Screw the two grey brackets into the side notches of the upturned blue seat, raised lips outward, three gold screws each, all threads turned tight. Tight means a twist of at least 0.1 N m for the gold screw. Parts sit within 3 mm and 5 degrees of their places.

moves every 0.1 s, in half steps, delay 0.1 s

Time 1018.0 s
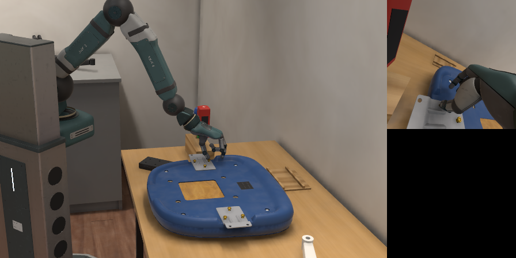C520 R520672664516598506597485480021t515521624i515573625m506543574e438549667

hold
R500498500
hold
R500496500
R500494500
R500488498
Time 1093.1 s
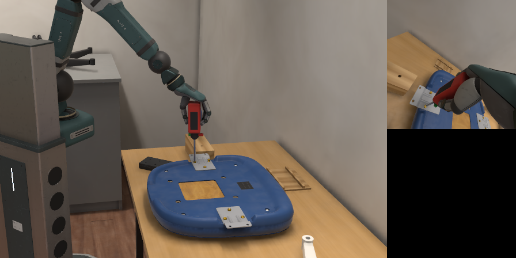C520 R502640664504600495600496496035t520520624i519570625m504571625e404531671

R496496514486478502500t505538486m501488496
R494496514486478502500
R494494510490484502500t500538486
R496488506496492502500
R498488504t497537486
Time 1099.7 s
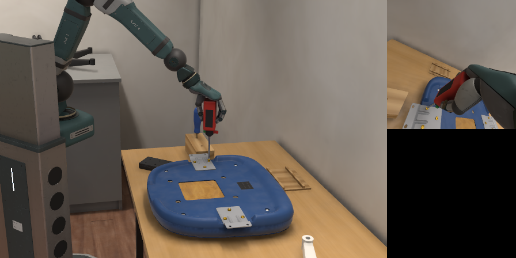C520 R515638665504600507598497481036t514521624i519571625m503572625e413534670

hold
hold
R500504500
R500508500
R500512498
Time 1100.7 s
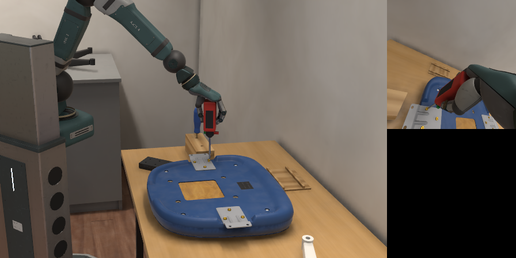C520 R515638665506600507598496480036t512521624i519571625m504572625e413534670

R498510498502502502500
hold
R500508498502502500500
R498508498502504500500
hold
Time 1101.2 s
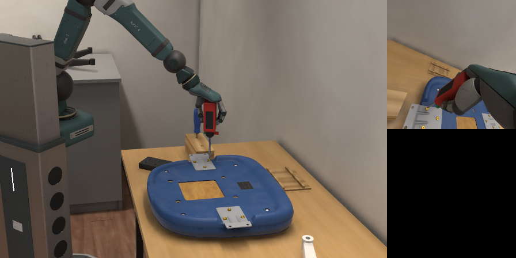C520 R515638664506599509597496478036t512521624i519571625m504572625e413534670

R496510498502502502500
Rt505537487i502474491
R498510500502502502500
R498510500502502502500
R500510500502502502500t507537487i498476492
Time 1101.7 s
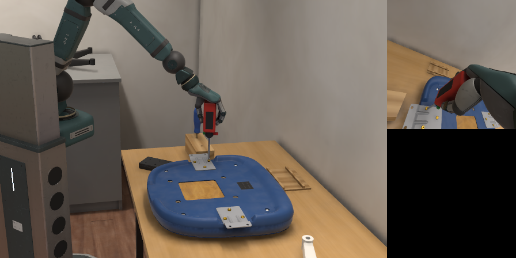C520 R515638663506599509597496476036t511521624i523570625m505573625e413534669

R500510500502502502500
R500510500502502500500
R498510498502502500500i499475491
R496510498502502502500
R496510500502502502500
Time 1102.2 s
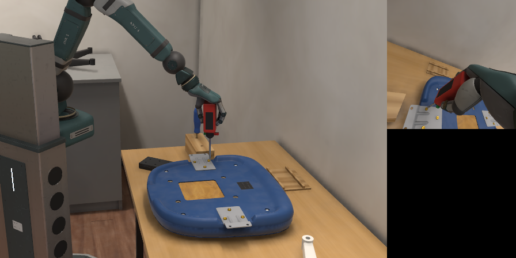C520 R515639663507599510597496474036t513521624i521571625m504573625e413534669

R496508502502502502500
R498510502502502502500t507538487
R500510500502502502500
R500510500502502502500
R500508500502502500500
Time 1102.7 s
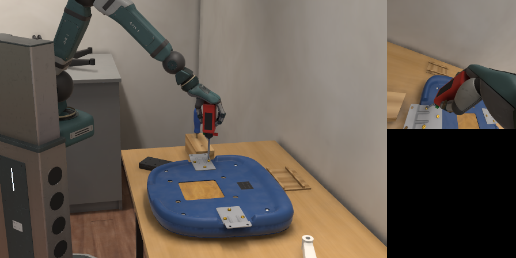C520 R515639663506599511596497473036t515521624i520571625m504572625e413534669

R498508500502502500500
R496510500502504500500
hold
R500506500502502502500
R500508500502502502500
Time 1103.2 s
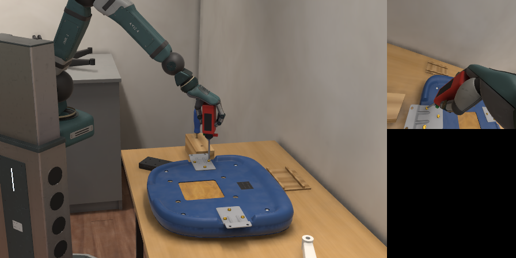C520 R514639662507599513596497470036t515520624i520570625m504572625e413534669

hold
R498510502502502500500
R498510500
R498510500502502502500
R498510500502502502500
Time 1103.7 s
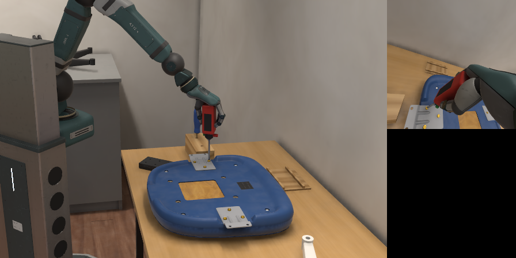C520 R514639662507599513595497469036t515520624i520570625m504572625e413534669

hold
R498510500502502500500
R500510500502504500500
hold
R500510500502502502500
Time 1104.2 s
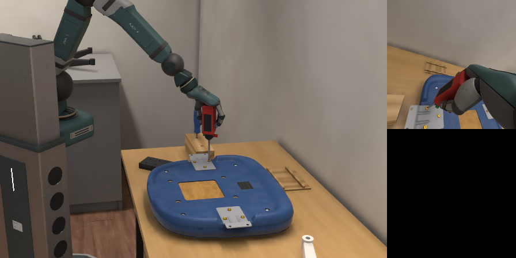C520 R514640661508599515594497467036t515520624i520570625m504572625e413534669

R498510500502502502500
R498510500
R498510500502502500500
hold
R498510500502504502500
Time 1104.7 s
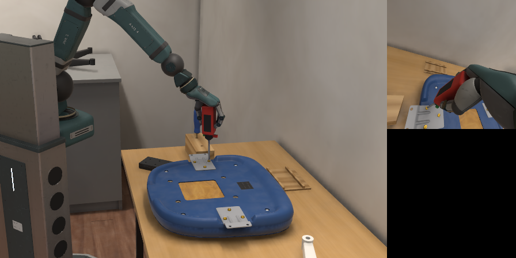C520 R514640661508598515594498466036t515520624i520570625m504572625e413534669

hold
R500510500502502502500t506538486m500486495
R498508500502502500500
R498510498
R498510498502504502500
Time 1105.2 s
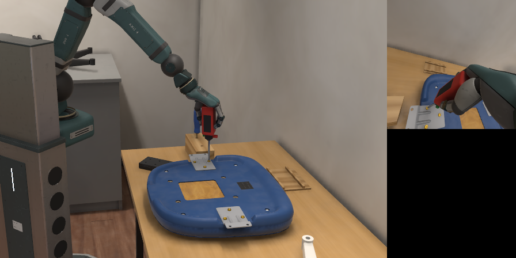C520 R514640661509598516593498464036t513520624i521570625m504572625e413534669

R500510496
R500510492502504502500
R502500498500500500500t512538486m499484495
hold
Rt514538486
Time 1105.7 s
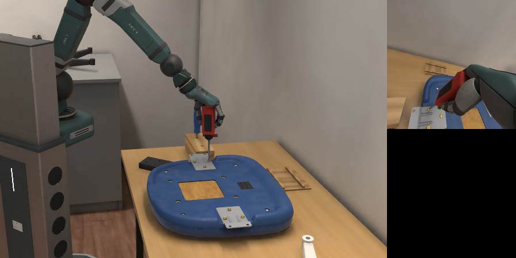C520 R514640663510598517593496465036t510521624i521570625m504573625e413534669

hold
hold
R502498496498498504500
R504496498494492506500
R504496502490486506500t514539486
R500496506486482504500
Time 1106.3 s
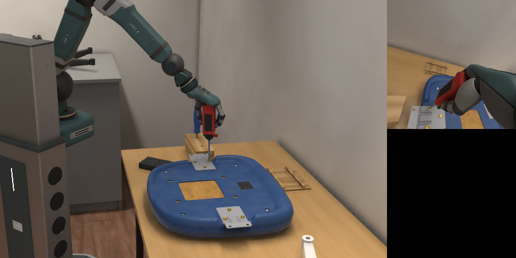C520 R515640663507599514595498469036t512520624i521570625m503573625e414534669

R498496510486478502500
R498496512484478502500
R496496512486478502500
R496496512486478502500t507538486i500474491m501487496
R496496512486478502500
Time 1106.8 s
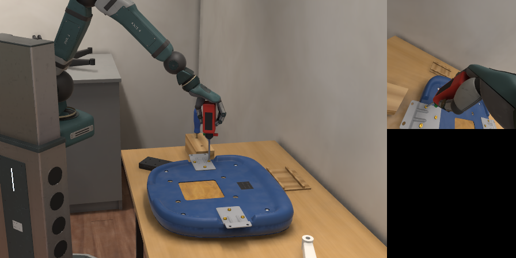C520 R514640665504600501599496489035t520521624i520571625m503571625e414534670

R496496514486478502500t502538486m501489496
R496496514486478504500
R496496514488480504500
R498494508492488502500t499538486m500489496
R498490502
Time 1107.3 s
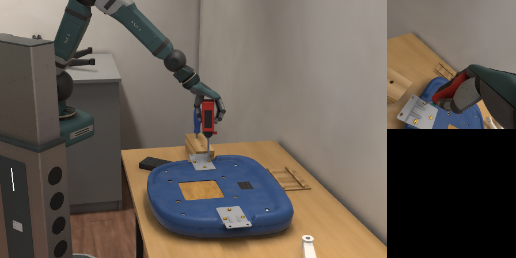C520 R514639668503599489600497508035t522520624i521571625m504570625e413534671

hold
R500494500t499538486
hold
hold
R498462518504500500500
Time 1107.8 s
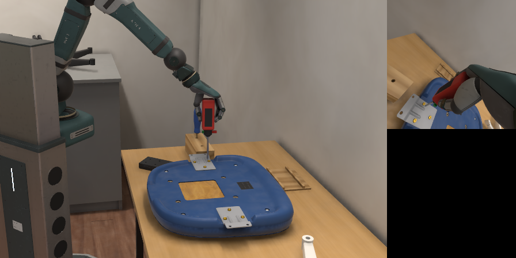C520 R514638668503599489600498509035t520520624i521571625m503571625e412534671

R494430538508502500500t499538486m501488496
R490438570514502500500
R485476592518504500500
R487502604520504502500
R487510598518504502500
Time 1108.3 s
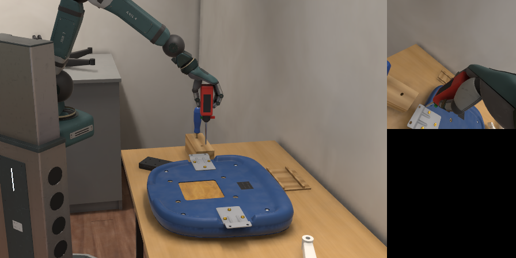C520 R512628680503600497600497507035t518521624i521571625m504571625e406532673

R490526568512502502500
R496540536506500500500
R498532514504500500500t500538486m500487495
hold
R498498502
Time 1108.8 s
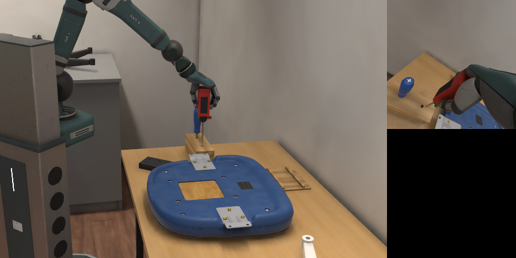C520 R510635695502600507600498505036t516521624i521571625m503572625e409533676

R500498500500500500500
hold
hold
R498500506500498500500
R498504512498494500500
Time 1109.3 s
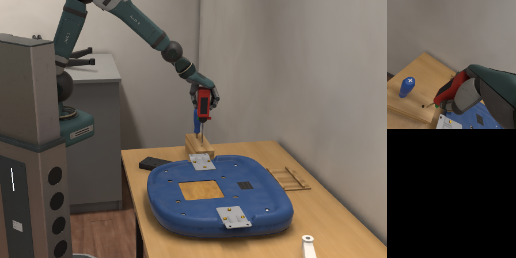C520 R510635695502600507600497505036t515521624i521571625m503572625e409533676

R498506516498494498500
R498506514498494498500
R498510510
R498512508
R500514504500498500500
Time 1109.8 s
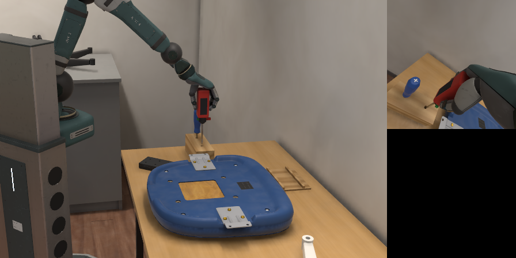C520 R509637698503600505599497510036t515521624i521571625m503572625e410533677

R498514502
R498510500
hold
hold
hold
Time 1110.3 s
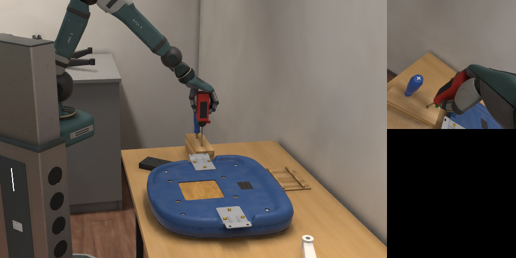C520 R509641699503600505599497510036t515521624i521571625m503572625e412534678

R500518500
R500538500
R500548500
R500544500
R498534500
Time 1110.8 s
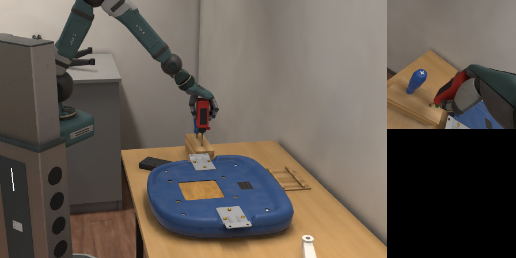C520 R509648699503600505599497510036t515521624i521571625m503572625e416535678

R498524500
R498518498
R500514498
R500508500
hold
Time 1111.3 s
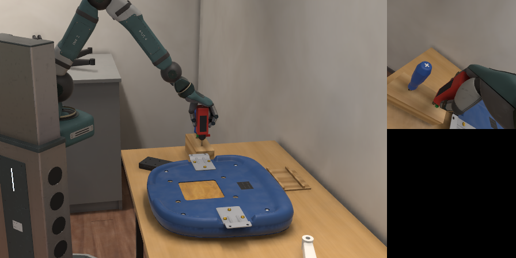C520 R509654699503600505599497510036t515521624i521571625m503572625e421538679

R498498500
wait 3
R500500500t500520496i499486497m501492498
Rt500499500i500499500m500499500
Rt500498500i500502500m500502500
Rt500497500i500504500m499504500
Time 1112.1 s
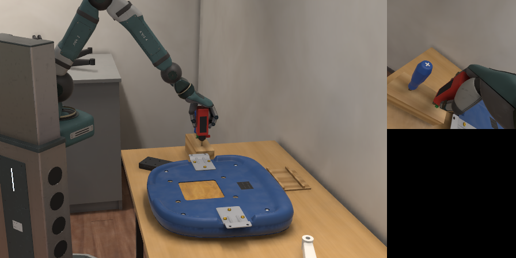C520 R510655699503600505599496510038t515520625i521571625m504573625e421538679

Rt500490500i500510500m500510500
Rt500479499i500522499m500521499
Rt500485500i500516500m501515500
Rt500492500i500508500m501508500
Rt501500500m501500500
